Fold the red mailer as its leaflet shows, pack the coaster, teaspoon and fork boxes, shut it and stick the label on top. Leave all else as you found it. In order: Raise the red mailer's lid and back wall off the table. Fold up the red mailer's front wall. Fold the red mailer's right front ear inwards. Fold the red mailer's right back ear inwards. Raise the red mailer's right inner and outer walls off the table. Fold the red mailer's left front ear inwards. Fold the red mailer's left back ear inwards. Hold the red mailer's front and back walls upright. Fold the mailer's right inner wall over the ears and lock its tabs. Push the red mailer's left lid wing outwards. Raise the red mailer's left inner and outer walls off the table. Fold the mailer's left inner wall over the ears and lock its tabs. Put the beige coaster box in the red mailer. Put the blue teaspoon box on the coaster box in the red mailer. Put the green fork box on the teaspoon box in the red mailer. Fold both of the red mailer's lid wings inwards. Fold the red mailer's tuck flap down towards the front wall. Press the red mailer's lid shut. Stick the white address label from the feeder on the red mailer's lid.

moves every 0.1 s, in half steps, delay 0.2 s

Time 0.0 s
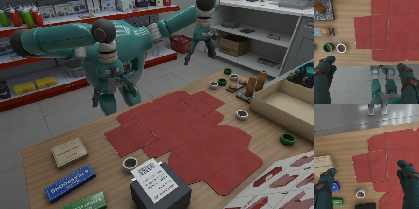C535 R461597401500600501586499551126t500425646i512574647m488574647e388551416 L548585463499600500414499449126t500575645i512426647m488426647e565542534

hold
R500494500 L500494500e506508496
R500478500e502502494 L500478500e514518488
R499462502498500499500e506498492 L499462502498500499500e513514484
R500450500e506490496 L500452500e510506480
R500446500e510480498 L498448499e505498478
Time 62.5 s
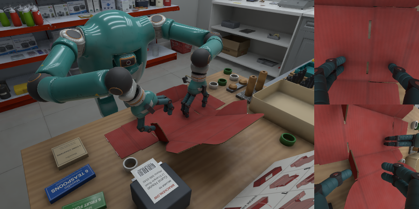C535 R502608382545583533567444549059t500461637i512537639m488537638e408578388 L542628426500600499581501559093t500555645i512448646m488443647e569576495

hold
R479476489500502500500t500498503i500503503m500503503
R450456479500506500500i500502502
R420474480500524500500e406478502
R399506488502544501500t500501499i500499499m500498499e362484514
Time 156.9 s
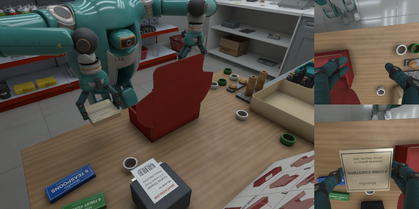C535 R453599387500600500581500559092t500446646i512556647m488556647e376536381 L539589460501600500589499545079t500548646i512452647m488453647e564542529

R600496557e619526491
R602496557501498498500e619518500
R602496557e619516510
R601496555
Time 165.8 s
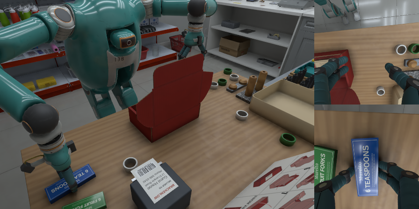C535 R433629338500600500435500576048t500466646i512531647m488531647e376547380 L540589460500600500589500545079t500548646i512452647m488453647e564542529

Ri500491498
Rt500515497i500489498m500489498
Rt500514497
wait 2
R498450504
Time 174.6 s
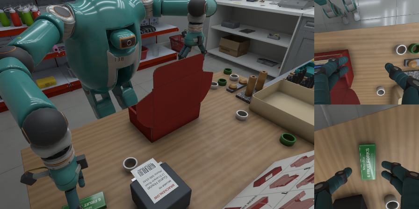C535 R449620318500600500460500592062t500460645i512539647m488539647e402552376 L540589460500600500589500545079t500548646i512452647m488453647e564542529

R501534498i500499500m500499500
R500518500
hold
hold
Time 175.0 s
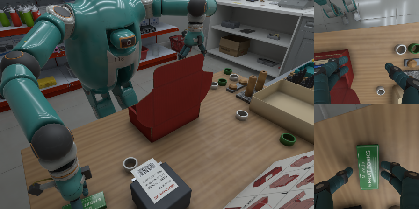C535 R449628318500600500460500592059t500462645i512538647m488538647e405555377 L540589460500600500589500545079t500548646i512452647m488453647e564542529

Rt500504500i500496500m500496500
Rt500505500i500495500m500495500
Rt500505500i500495500m500495500
Rt500505500i500495500m500495500
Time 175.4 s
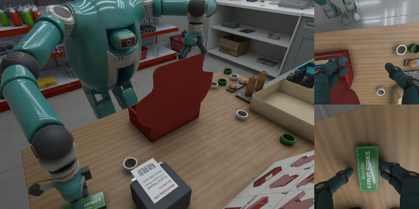C535 R449629318500600500460500592055t500464645i512536647m488536647e404556377 L540589460500600500589500545079t500548646i512452647m488453647e564542529

Rt500505500i500495500m500495500
Rt500505500i500495500m500495500
Rt500505500i500495500m500495500
Rt500501500i500499500m500499500
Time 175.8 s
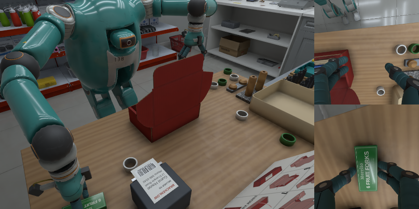C535 R449629318500600500460500592044t500470645i512531647m488531647e404556377 L540589460500600500589500545079t500548646i512452647m488453647e564542529

Rt500505499i500496499m500496499
Rt500510497i500492498m500492498
Rt500514496i500489497m500490497
hold
Rm500490498
Rt500514496
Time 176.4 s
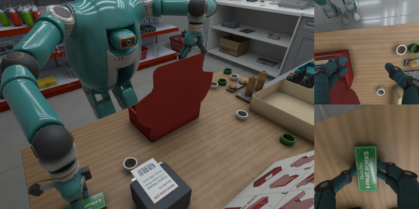C535 R449629318500600500460500592040t500471645i512529646m488529646e404556377 L540589460500600500589500545079t500548646i512452647m488453647e564542529

hold
R500492500
R498448504
R494400508
R495378517
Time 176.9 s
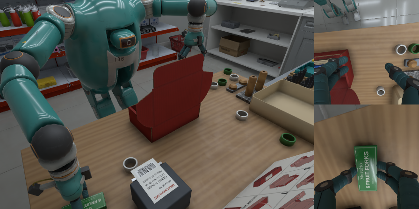C535 R449627319500600500460500592040t500472645i512528646m488528646e404556377 L540589460500600500589500545079t500548646i512452647m488453647e564542529

R499386530
R511418563502498501500
R523454596502496501500e450468505
R530478616502496501500e456476506
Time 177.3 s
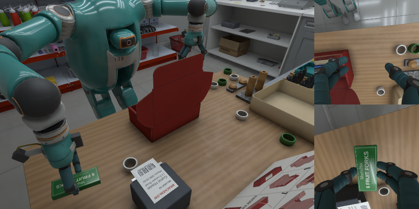C535 R448602323501600499460501592040t500472645i512528646m488528646e396545376 L540589460500600500589500545079t500548646i512452647m488453647e564542529

R533486620502496501500e470484505
R532492621
R533492620503496499500
R535496620503492499500
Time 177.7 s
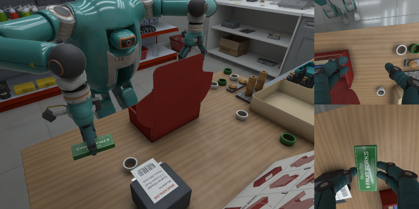C535 R455597348499600499457501590040t500472645i512528646m488528646e386539377 L540589460500600500589500545079t500548646i512452647m488453647e564542529

R536500621503490499500
R536500621503490499500
R539500620502490501500e542508493
R552502610502490501500e567514491
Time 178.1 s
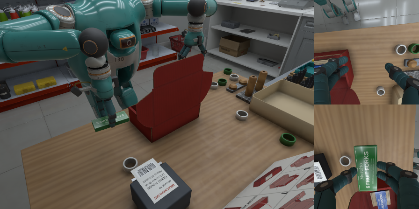C535 R462596374500600499452501588040t500472645i512528646m488528646e386539377 L540589460500600500589500545079t500548646i512452647m488453647e564542529

R569502600502490501500e590522492
R587506584502492501500e611528498
R601500570503494499500e620520509
R605504565503494499500e622518520
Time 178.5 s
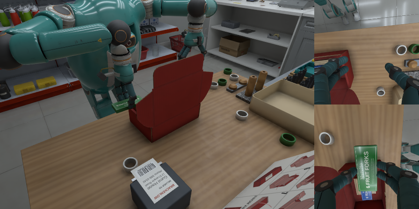C535 R474596397500600499445500584040t500472645i512528646m488528646e400543376 L540589460500600500589500545079t500548646i512452647m488453647e564543529

R604504563501494498500e618514529
R591502553500494500500
R569504542500494500500
R536500522
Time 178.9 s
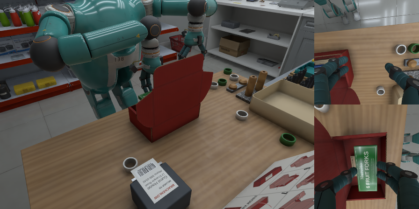C535 R497597411500600500442500581040t500472645i512528646m488528646e427546380 L540589460501600500589499545079t500548646i512452647m488453647e564542529

R510500508
R500500500
hold
R501504498
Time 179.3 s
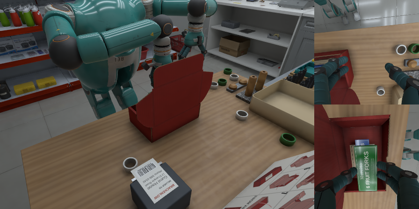C535 R504597416500600500440500580040t500472645i512528646m488528646e437547384 L540589460500600500589500545079t500548646i512452647m488453647e564542529

R504524495
R506546490
R507556488
R508556490
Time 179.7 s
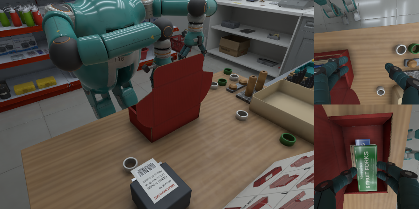C535 R504601415500600500440500580040t500472645i512528646m488528646e437548384 L540589460500600500589500545079t500548646i512452647m488453647e564542529

R505558493
R502554496
R501544498
R500532500
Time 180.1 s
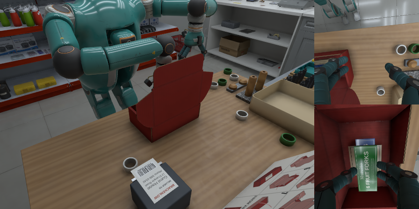C535 R506614413500600500440499580040t500472645i512528646m488528646e437555385 L540589460500600500589500545079t500548646i512452647m488453647e564542529

R500516500
hold
R500502500
hold
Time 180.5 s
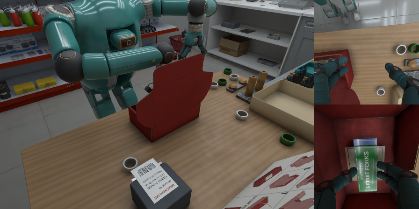C535 R506619413500600500440500580040t500472645i512529646m488529646e436558385 L540589460500600500589500545079t500548646i512452647m488453647e564542529

Rt500510498i500492499m500492499
Rt500503500i500497500m500497500
Rt500499500i500501500m500501500
Rt500498500i500502500m500502500
Rt500497500i500503500m500503500
Rt500496500i500504500m500504500
Rt500493500i500505500m500505500
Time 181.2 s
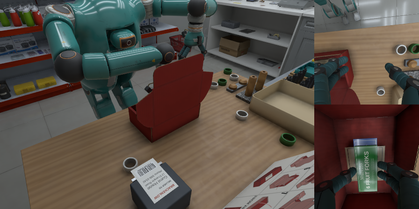C535 R506619413500600500440500580044t500470645i512531647m488531647e436559385 L540589460500600500589500545079t500548646i512452647m488453647e564542529

hold
hold
hold
Ri500501500m500501500
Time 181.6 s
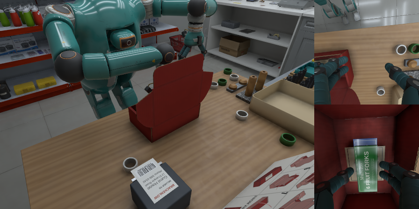C535 R506619413500600500440500580055t500463645i512535647m488535647e436559385 L540589460500600500589500545079t500548646i512452647m488453647e564542529

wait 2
R499452502
R494404504500502500500
R487388501498508499500
R474406496500518500500e484446487
R450440486502536501500t500504500i500497500m500497500
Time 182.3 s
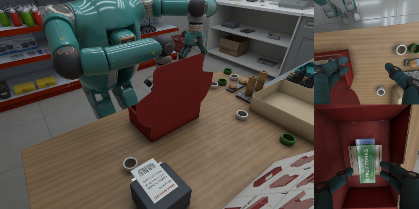C535 R505609413500600500441500581056t500462645i512536647m488536647e436554384 L540589460500600500589500545079t500548646i512452647m488453647e564542529

R427472476502552501500t500503500
R418490473502560501500t500506499i500495499m500495499
R418492473502562501500t500503500i500497500m500497500
R418492473502562501500t500505500i500496500m500496500
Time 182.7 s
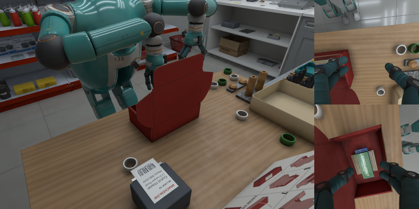C535 R495595410500600500463500593053t500465645i512534647m488534647e427546380 L540589460500600500589500545079t500548646i512452647m488453647e564542529

R418492473500562500500t500501500i500498500m500498500
R418490473501562503500t500504500i500497500m500497500
R418490473502562501500t500499500i500500501m500500501
R418492473502562501500t500503500i500498500m500497500
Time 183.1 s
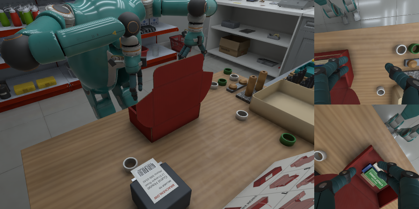C535 R477593404501600500509500600044t500469645i512530646m488530646e408544376 L540589460500600500589500545079t500548646i512452647m488453647e564542529

R420492473502560501500t500501500m500498500
R429492477500552500500t500503500i500497499m500497499e419460518
R445494481500542500500t500500501i500499500m500499500
R470496490502524501500
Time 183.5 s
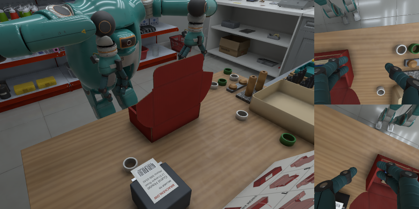C535 R459591398500600500553500585040t500471645i512529647m488528647e387538377 L540589460500600500589500545079t500548646i512452647m488453647e564542529

Rt500499500
R500500500499500502500
R500500500
hold
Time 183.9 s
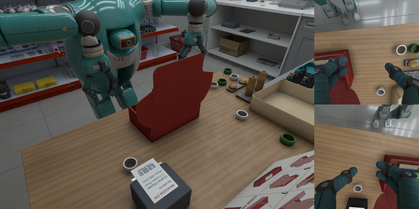C535 R452590396500600500569499572039t500471646i512528646m488527647e378533380 L540589460500600500589500545079t500548646i512452647m488453647e564542529

B499500498
B495501488
B489502472
B483503456
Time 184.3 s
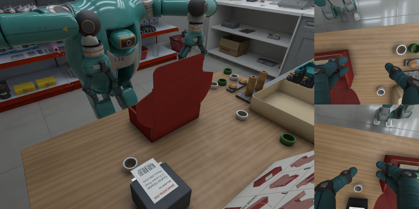C535 R451590396500600500569500572039t500471645i512528646m488527647e378533380 L540589459500600500589500545079t500548646i512452647m488453647e564542529

B479504449
B481504454
B487502469
hold
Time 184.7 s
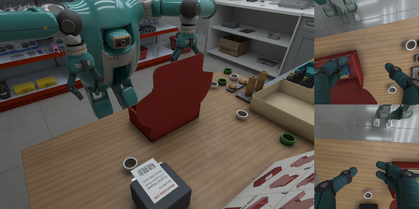C535 R434590400500600500577500564039t500471645i512528646m488527647e360533393 L529589453500600500594500535079t500548646i512452647m488453647e562542519

hold
L502502496
hold
hold
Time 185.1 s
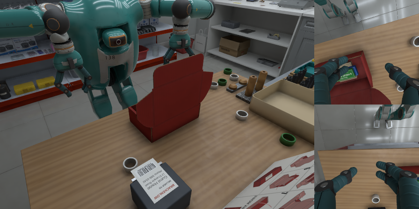C535 R426590403500600500580500560039t500471645i512528646m488527647e352533400 L524589451501600500596499529079t500548646i512452647m488453647e560542515

hold
hold
R526492494500476500500 L508492490500518500500t500498500i500501500m500502500
R553482487500454500500 L516482483500536500500t500497500i500502500m500503500
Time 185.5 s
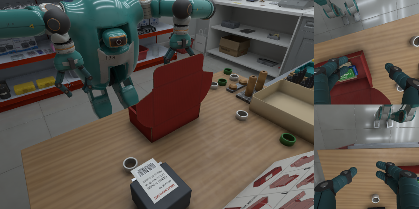C535 R426590403500600500580500560039t500471645i512528646m488527647e352533400 L524589451500600500596500529079t500548646i512452647m488453647e560542515

R563478483497446501500 L517480479500544500500t500489499i500508500m500509500
R562480482497444501500 L517480479499544497500t500496500i500505500m500505500
R561480484497444501500 L517478479499542497500t500497500i500505500m500504500
R560480486498444499500 L517478481501542498500t500496500i500504500m500504500
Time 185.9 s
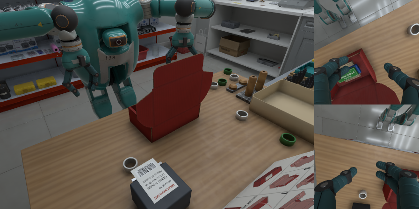C535 R435587401500600500561500579039t500471645i512528646m488527647e361536395 L527586448500600500600500508072t500544646i512455647m488456647e559541513

R560480486498444499500 L517480481500544500500t500487498i500509499m500510499
R561480484497446501500 L517480479498544499500t500495500i500505500m500505500
R563480485497444501500 L517480479499544497500i500501500m500501500
R563480485498444499500e560488497 L517480479499542497500t500496500i500504500m500504500
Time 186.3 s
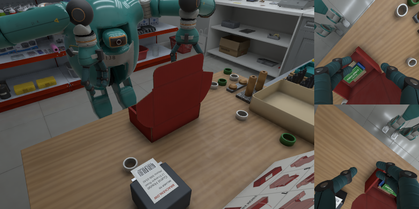C535 R449583397500600499523501597039t500471645i512528646m488527647e375538391 L530582443501600500597499476057t500537645i512462647m488463646e558539511

R561480484498444499500e554470501 L517480479501542498500t500498500i500503500m500503500e495470491
R561478484498446499500e555472503 L520480478500542500500t500496500i500504500m500503500e495464491
R562478480497444501500e561484504 L523478475498540499500t500489498i500509499m500509499
R565476475497446501500t500502500i500497500m500498500 L527476472498534499500t500496500i500505500m500505500
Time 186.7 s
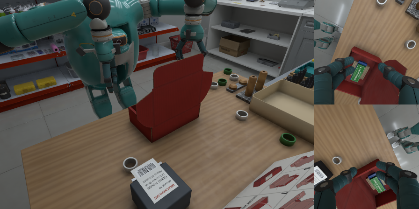C535 R462578394501600499481502598039t500471645i512528646m488527647e389535391 L534577439502600499584498446048t500532645i512466646m488468646e557536508

R561468456498460499500t500504499m500497499 L535470463501528498500t500498500i500504500m500504500
R555462441499474497500t500503500i500497500m500497500 L543466455501520498500t500499500i500502500m500501500
R542464440498488499500t500504499i500497499m500496499 L543468453t500490498i500507499m500507499
R530472448t500510497i500492498m500492498 L540474460t500500501i500501500m500500501
